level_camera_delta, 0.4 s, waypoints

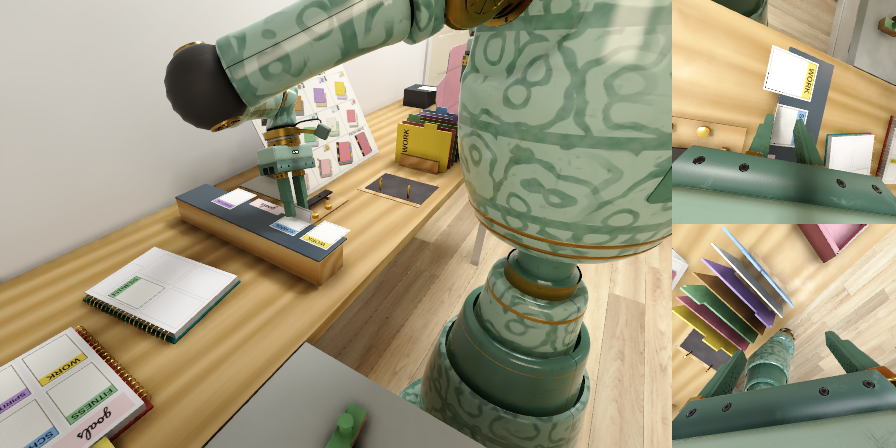R 396 234 1070, 0 100 0, 91 0 42, 110. L -81 363 634, 16 90 -41, -56 -26 -79, 28. Base. Camera 1232, -1 53 85, 100 1 0

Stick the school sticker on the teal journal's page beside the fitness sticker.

R500500500 L506502510500501500500 B500500500
